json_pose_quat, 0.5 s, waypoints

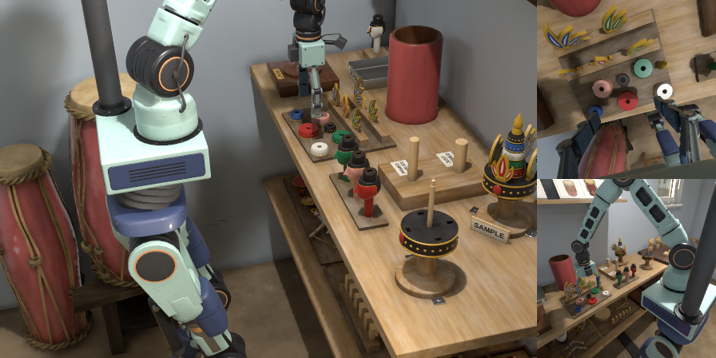R 420 258 103, 1 0 -100, -1 -100 0, 111. Base. Camera -64 -1462 1045, 17 82 -55, 97 -23 -4
{"arm": {"position": [0.420, 0.258, 0.103], "rotation": [0.001, -1.000, 0.005, -0.003], "gripper": 0.111}, "base": [0.000, 0.000, 0.000]}

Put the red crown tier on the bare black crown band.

{"arm": {"position": [0.415, 0.256, 0.071], "gripper": 0.069}}
